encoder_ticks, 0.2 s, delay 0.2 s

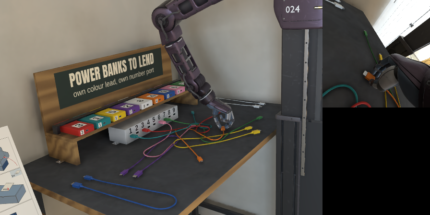R joints 8 76 -116 93 5 16 -32, -66 -337 858, 0 0 -100, -47 88 0, 11, tips 13 28 103, 20 50 105, 5 52 104, -8 34 55, -18 33 50. Torso joints 871. Base. Camera 1058 238 1322, -76 -58 -29, -59 81 -9
2144,2917,725,3109,2104,2235,1682,11,13,28,103,20,50,105,5,52,104,-8,34,55,-18,33,50,871,0,0,2048

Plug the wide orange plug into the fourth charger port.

2144,2908,725,3088,2104,2250,1686,0,14,32,103,19,47,104,5,50,103,-8,35,51,-18,33,46,871,0,0,2048
